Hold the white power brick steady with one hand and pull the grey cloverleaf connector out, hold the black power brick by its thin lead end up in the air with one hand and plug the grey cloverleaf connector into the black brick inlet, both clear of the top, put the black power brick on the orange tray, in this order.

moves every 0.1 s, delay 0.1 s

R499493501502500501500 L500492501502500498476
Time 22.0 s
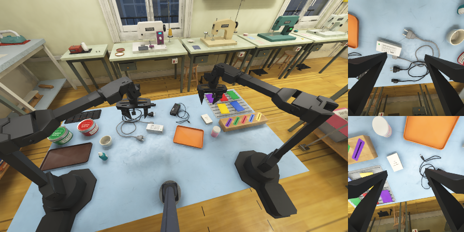C549 R550616376501600499401501489066 L452616347499600499401499490066

R496497499503497503500 L498491502502507498500
R491501496506492505500 L494490504504517496500
R481508492509486508500 L492494509504531495500
R470510489512480511500 L491502514504542495500
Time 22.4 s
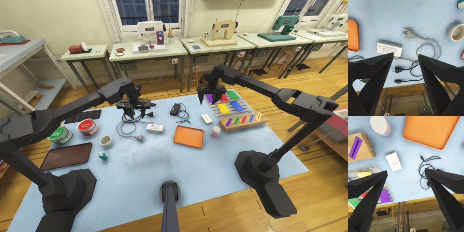C549 R549618376500600501401500485066 L452616347499600499400499502042

R461511487513477513500 L494506518504549494500
R456512487514476513500 L498508519505553494500
R455514487513476513500 L503508520505554493500
R453517486512476512500 L507509521506554494500
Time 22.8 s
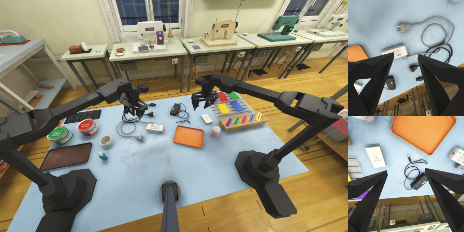C549 R537625372487599511409492460066 L450619353505600502417503556042

R453517486512476512500 L508510520506554494500
R453517487512476512500 L509510520506553494500
R453518487511476512500 L510510519504553493500
R452517488511476512500 L510510518502553493500
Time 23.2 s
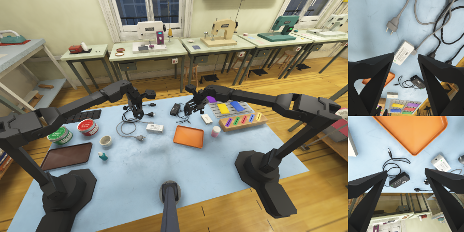C549 R523631368471594517424489435066 L452625358511599500468503595042

R452517487511477512500 L510511517500554493500
R452516486511477512500 L510511516499554493500
R452513488512477513500 L510512515498554492500
R450509491513477514500 L510513514497553492500
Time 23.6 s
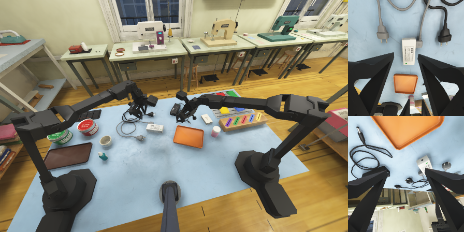C549 R508637364456588518447491416066 L455631363515599491531504595042

R449509493512478514500 L510514513496553492500
R450511494511480513500 L510514512496553493500
R449512494509483512500 L509515511496554493500
R448512495508485511500 L509517509496554494500
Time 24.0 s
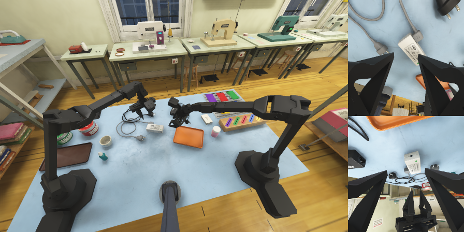C549 R494644361441579515472498404066 L458638366512597477581504558042

R454511496506489509500 L508517507497547494500
R463509498 L507515505498536496500
R474503501 L506508503500522497500
L505501503501511498500
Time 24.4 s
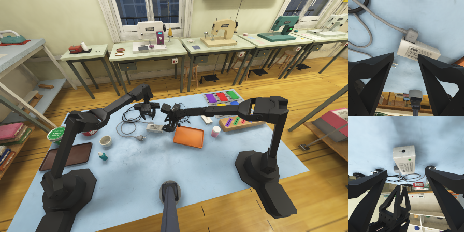C549 R481650359434575512484502401066 L459645368502595468599501510042

L503496502
hold
L502493502
R494490502
hold
R493491504501500502500
R492494506501498501500
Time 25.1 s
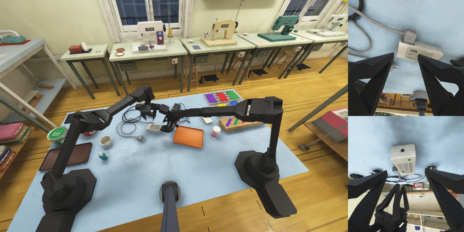C549 R480651360434574512484501401066 L460647368501595467600500504042

R489498508500496501500 L502493502501501499500
R487503509500495500500
R485506511499496500500
R483507510499497501500
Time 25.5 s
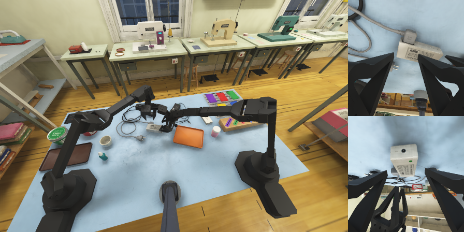C549 R477654361435575508489501401066 L460647368501594467600501504042

R481507507
R479507506501498502500
R479505505
R482502503
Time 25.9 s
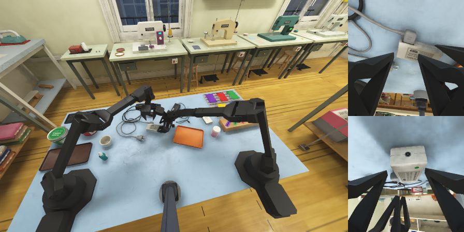C549 R473660363435576506491500400066 L460647368501594467600501504042

R486498501
hold
R492492502
R493491502501500503460
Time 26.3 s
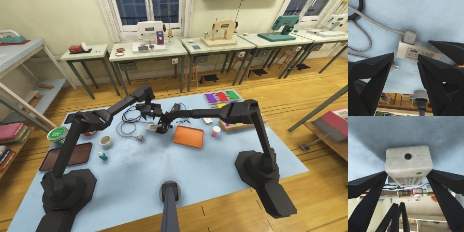C549 R470662363435576505491500400066 L460647368501594467600501504042

R494490502501500503460
R494489502501500503460
R494489503501500503460
R495489503501500502490
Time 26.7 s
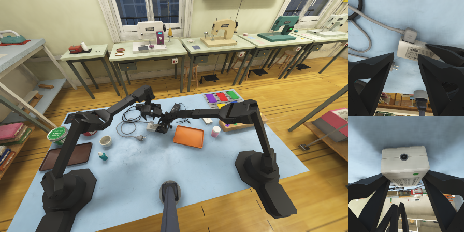C549 R470663363435576505492500400048 L460647368501594467600501504042

R495489503501500502490
R495489503501501502490
hold
hold
hold
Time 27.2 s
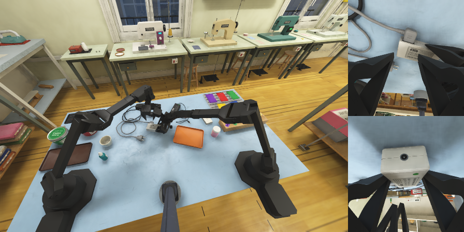C549 R470663363435576505492499400047 L460647368501594467600501504042

hold
R494488503501497503500 L499489503502501496500
R493487503501494502500 L497488503503501493500
R492488502501490502500 L494493504502500491500
R492489501501488503500 L492494505503499490500
R491490500501489503500 L493494504503499492500
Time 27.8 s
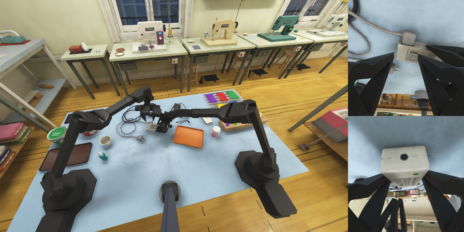C549 R469662363436576500499499400047 L459650368504594466600497503042

R493493498500490502500 L496494503
R500510493497493498500 L499490501
R507526489496494494500
R509530488
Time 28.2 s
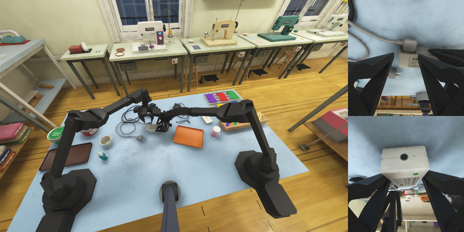C549 R469662362435576494508499400047 L456653369507594465600494504042

R509531488496497493500
hold
hold
L506488504503501497494
L508495505
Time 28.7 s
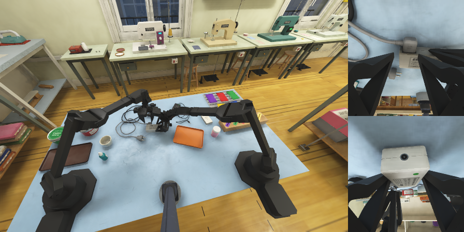C549 R469662362436576493509498400047 L456654369507594465600493504042

L509501506503501498500
L509508505
L507510503501501499500
L504509501501501500500
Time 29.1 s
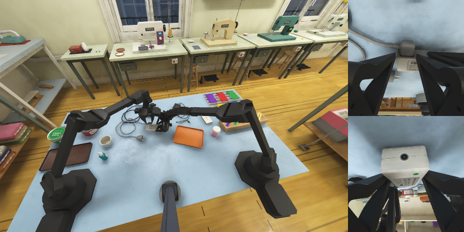C549 R469662362436576493509498400047 L458656369508594466600493503036

L502504501501501499464
hold
hold
hold
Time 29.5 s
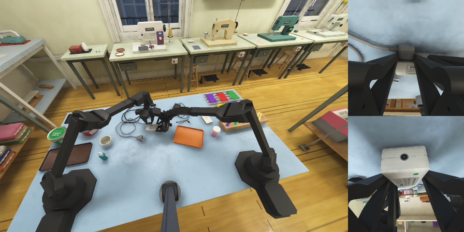C549 R469662363436576493509498400048 L458658369507594466600493503025

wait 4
R507532479496496493500 L496494512503499498500
R505533470496493493500 L490489523505497498500
R503534462496490492500 L483488533507495498500
R501535454497488492500 L477488541509494498500
R499535446497486492500 L471488546510492498500
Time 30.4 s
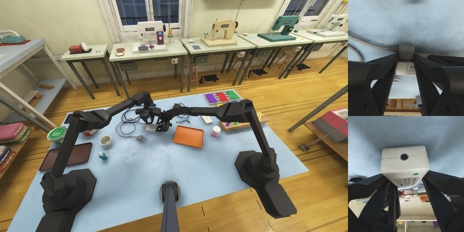C549 R469662363435576493509498400048 L458658370507594466600493503025

R496536438497484492500 L465488550510490498500
R495536434497483491500 L461488553511489499500
R494536432497482491500 L459488554511489499500
R494536432 L459489550511489500500
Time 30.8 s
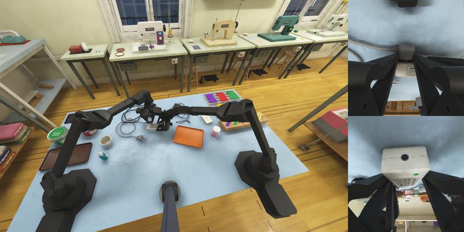C549 R470662364436576493510499400048 L459658373509595469600492502025

L472492532507493501500
R500535451 L496493513
L508492504504501500500
L507492503503501500500
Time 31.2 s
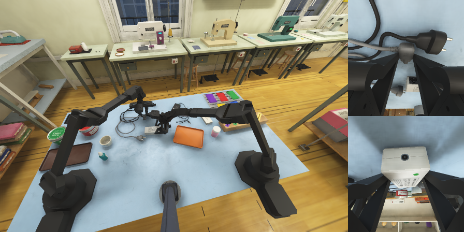C549 R468663358437577489517500401047 L446657386510597477599493512025

L503492503
hold
hold
R498506481499499497500
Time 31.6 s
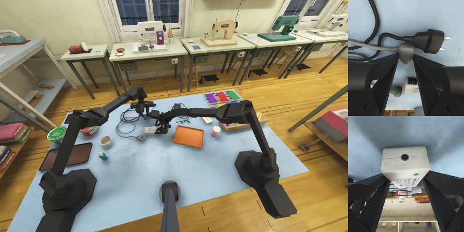C549 R468663358437577489517500401047 L448657386509597478599494511025

R495481503502507503500
R497476512502513504500
R500476516502517505500
R502476518502516505500
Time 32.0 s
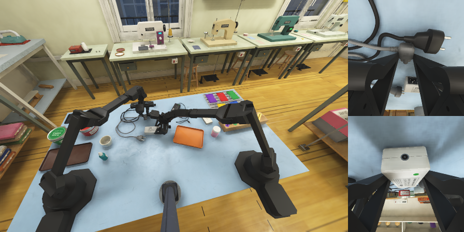C549 R468663358436577493509499400047 L448657386509597478599494511025

R502477515502513505500
hold
hold
hold
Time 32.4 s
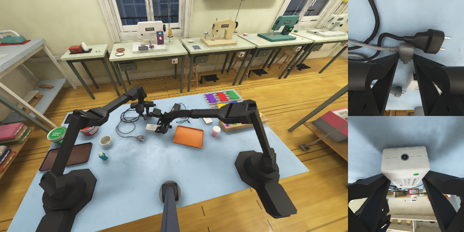C549 R469662362435576502497499400047 L448657386509597478599494511025

hold
R496478504503501503500
R494479503503500503514
hold
hold
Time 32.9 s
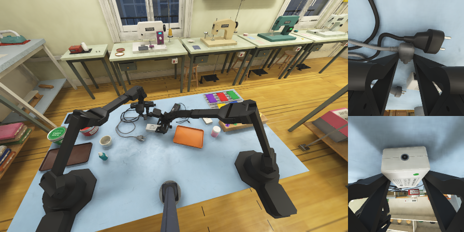C549 R469663362436576502496500400052 L448657386509597478599494511025

R493479503
R494476503502499504504
R499461505504498503500
R506444509507495500500
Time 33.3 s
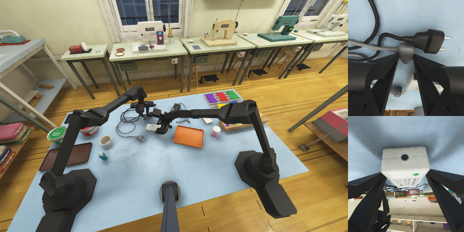C549 R469663361436577502497500400065 L448657386509597478599494511025

R515431518512489494500
R523429528517481486500
R531445538521475477500
R535461546523472472500
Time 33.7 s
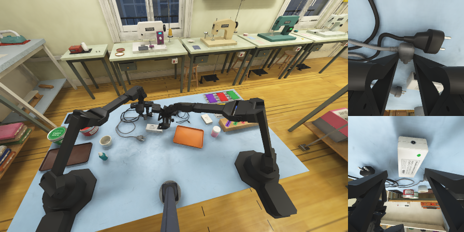C549 R475651365446584500512509401065 L448657386509597478599494511025

R536470551524471470500
R535481552524471468500
R534484553523471468500
R533486554524471469500
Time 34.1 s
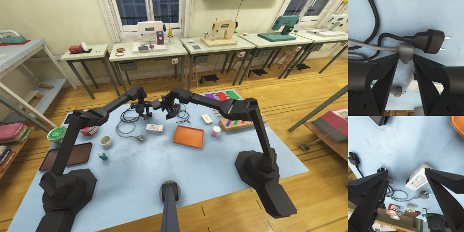C549 R486645379476597510550521416065 L448657386509597478599494511025

R531490555524472470500
R529495557524472470500
R528502557523472470500
R527510554522473470500
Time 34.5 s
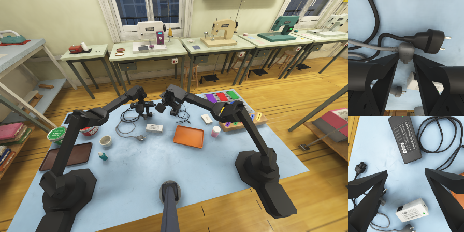C549 R496645396504595531582515445065 L448657386509597478599494511025

R522514545518478476500
R514512536515484484500
R508507522509491491500
R504502512
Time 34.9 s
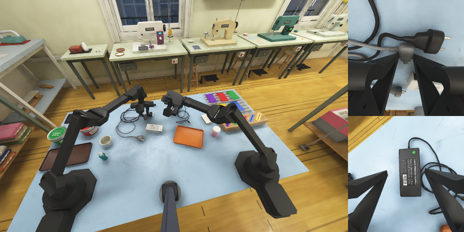C549 R502651409518585550595499468065 L448657386509597478599494511025

hold
R501495503502499500500
R500494503
hold
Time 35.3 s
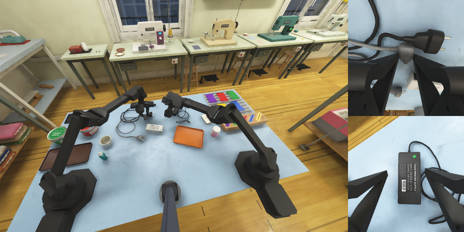C549 R503652410519584552595497470065 L448657386509597478599494511025

hold
R500492507503501501500
R501493510504503502500
R503498514505504502500
R505503516505505501500
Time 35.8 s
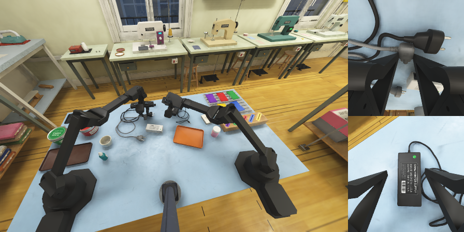C549 R503653411520583552595497469065 L448657386509597478599494511025

R506509518
R506511518503503501500
R504508516
R503504513503501502481
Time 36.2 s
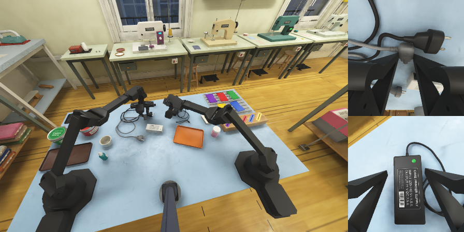C549 R505659415523582553594496466065 L448657386509597478599494511025

hold
hold
hold
R499494503501500501495
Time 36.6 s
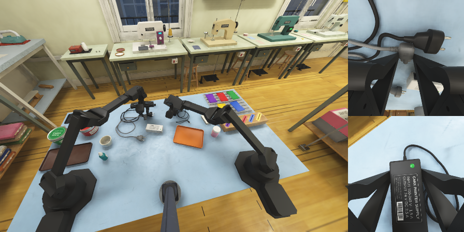C549 R506661417522581554594498465048 L448657386509597478599494511025

hold
hold
R501486500499500503508
R503479496495500505500
R508479488487502508500
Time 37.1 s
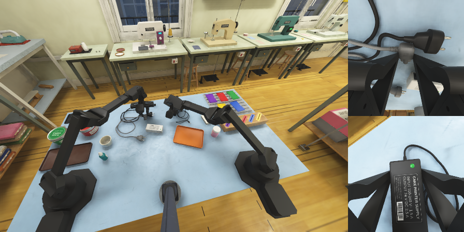C549 R506661417522582553594497466048 L448657386509597478599494511025

R512481481480506511500
R512479479477511514500
R511477479477515517500
R510479480478520517500
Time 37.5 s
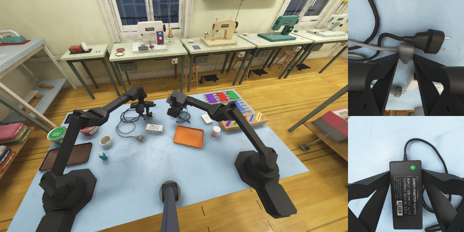C549 R510661411517593532591497460048 L448657386509597478599494511025

R509482481480523517500
R507483483482525517500
R504484486484526518500
R502484489486526519500
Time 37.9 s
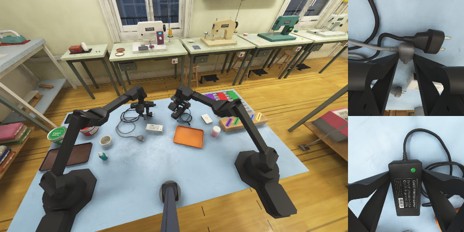C549 R514662405507600506579498438048 L448657386509597478599494511025

R501484490487527521500
R500484492488527522500
R500484493489527523500
R499484496490525524500
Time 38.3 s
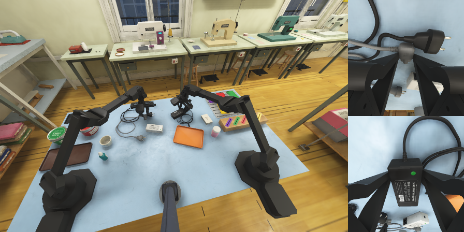C549 R516662401487599490557499418048 L448657386509597478599494511025

R498484498492523526500
R497484499492520528500
R497486500492517529500
R498492501493512526500
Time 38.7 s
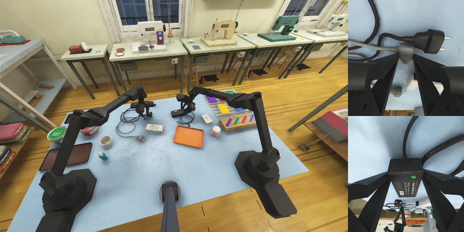C549 R516662399459590485535501406048 L448657386509597478599494511025

R499498501493508521500
R499499500
R499499500498502507500
R499500500
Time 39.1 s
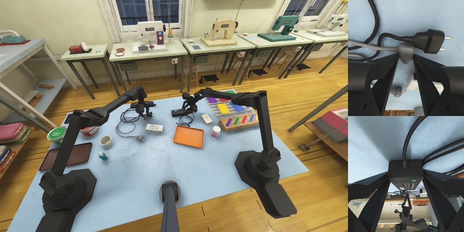C549 R516662399440578483527500404048 L448657386509597478599494511025

hold
hold
R499500500500500500490
hold
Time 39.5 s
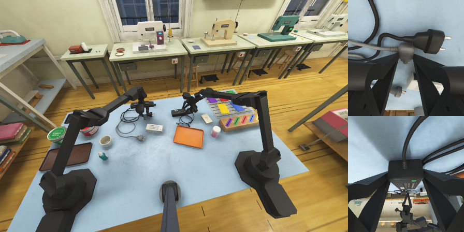C549 R516662399438577483527500404048 L448657386509597478599494511025

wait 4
R498479499502500501500 L504470500503497497500
R497459497503500502500 L507451497503492496500
R497445490504501502500 L510439489502482495500
R495435483506502503500 L512434482500473495500
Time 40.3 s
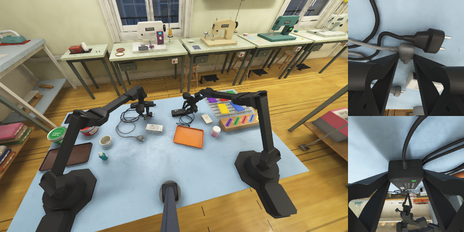C549 R516662399439577483526499403047 L448656385509597477599494515025

R494438474506503503500 L514442475498466495500
R494447466505504502500 L517451470497462495500
R495456460504505502500 L519459467497460494500
R495461456503505502500 L521463465497459494500
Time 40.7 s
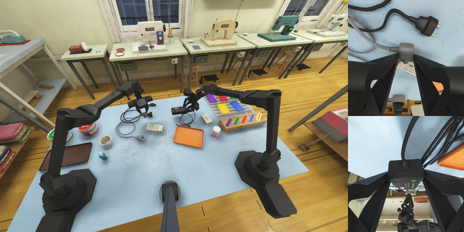C549 R516649392439578486523500403047 L451643379519596478587494548025

R494465453503505502500 L523469463496458494500
R493468452503505502500 L525473463496458494500
R490472451503505502500 L527477464496459494500
R489476451504505502500 L530479465497459494500
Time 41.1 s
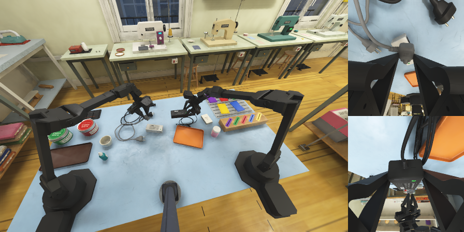C549 R516643377439579489517500402047 L457637368531594483554497584025

R487480452504505501500 L534482468497459494500
R486482455503504502500 L536484473497462494500
R486484465503503502500 L536488482498470495500
R488485476 L532491491500481496500
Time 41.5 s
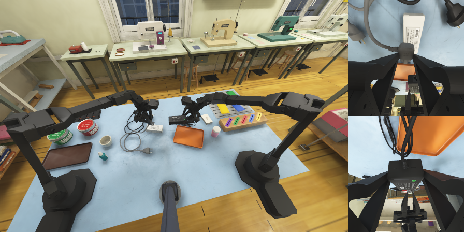C549 R512641361440580493512500401047 L466636358539592494510502599025

R492485488 L521490498
L512491501502496497500
hold
hold
